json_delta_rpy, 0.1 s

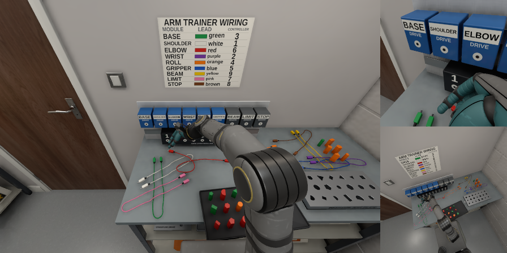R 501 245 176, -24 66 -71, 97 11 -23, 14, tips 12 21 105, 13 58 105, 6 36 63. Base. Camera 26 158 667, 77 -1 -63, -1 -100 0

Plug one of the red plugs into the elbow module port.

{"base": {"forward": 0.6, "left": 5.0, "turn_left": 0.0}}
